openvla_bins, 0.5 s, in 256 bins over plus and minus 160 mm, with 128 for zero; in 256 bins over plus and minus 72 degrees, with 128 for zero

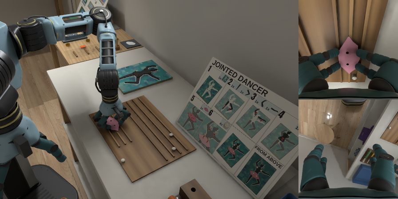R -235 141 479, -2 79 62, 61 -48 64, 112, tips 19 -66 131, 19 66 131, -19 66 131, -19 -66 131. L -147 104 1006, -2 78 62, -85 31 -43, 31, tips 19 22 108, 19 -25 111, -19 -25 111, -19 23 109. Base. Camera 711, 2 -79 -62

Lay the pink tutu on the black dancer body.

128 128 128 128 128 128 255 128 128 128 128 128 128 128 128 128 128 128 128 128 115 119 128 128 128 34 128 125 127 128 129 126 128 129 127 128 125 127 128 128 128
